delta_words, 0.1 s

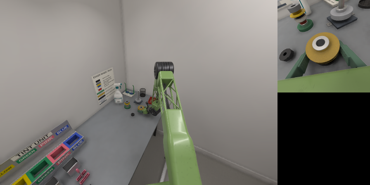R 26 837 894, -62 50 61, 70 0 71, 81. Head -7 33. Camera 851, 0 55 83, 100 0 0

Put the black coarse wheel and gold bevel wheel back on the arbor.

R up 5 close 10
